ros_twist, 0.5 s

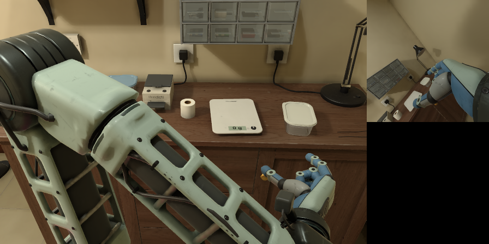R 547 -181 293, 43 89 -15, 90 -42 8, 47, tips 13 -1 105, 13 79 105, 5 37 63, -9 34 56, -18 33 50. Camera 164 -359 658, 53 62 -58, 75 -66 -2

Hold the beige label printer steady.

twist: {linear: {x: 0.058, y: 0.215, z: -0.025}, angular: {x: -0.20, y: 0.17, z: -0.12}}
gripper: {position: 0.024}
thumb: {thumb_x: 0.000, thumb_y: 0.032, thumb_z: 0.001}
index: {index_x: 0.000, index_y: -0.033, index_z: 0.001}
middle: {middle_x: 0.002, middle_y: 0.000, middle_z: -0.004}
ring: {ring_x: 0.000, ring_y: -0.001, ring_z: -0.005}
little: {little_x: -0.001, little_y: 0.000, little_z: -0.004}
